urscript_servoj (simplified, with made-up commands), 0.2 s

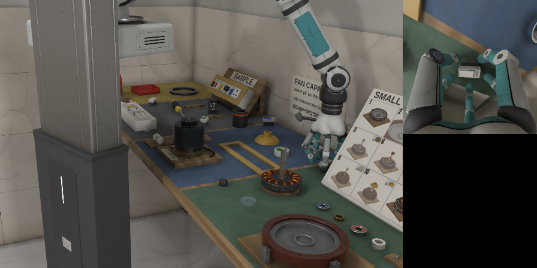R joints 50 72 74 -1 34 -3, 449 -468 34, 0 0 -100, 68 -73 0, 62, tips 0 -39 146, 36 -12 146, 23 32 147, -23 31 147, -41 -13 146. Torso joints 860. Base. Camera -742 -1060 544, 69 64 -32, 68 -73 2
servoj([0.8755, 1.2573, 1.2889, -0.0102, 0.5926, -0.0487])
rq_move(154)
set_thumb([0.000, -0.039, 0.146])
set_index([0.036, -0.012, 0.146])
set_middle([0.023, 0.032, 0.147])
set_ring([-0.023, 0.031, 0.147])
set_little([-0.041, -0.013, 0.146])
set_torso([0.860])
set_base([0.000, 0.000, 0.0000])

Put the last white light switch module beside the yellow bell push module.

servoj([0.8765, 1.2575, 1.2875, -0.0073, 0.5956, -0.0538])
rq_move(155)
set_index([0.037, -0.012, 0.146])
set_ring([-0.023, 0.032, 0.147])
set_little([-0.037, -0.012, 0.146])
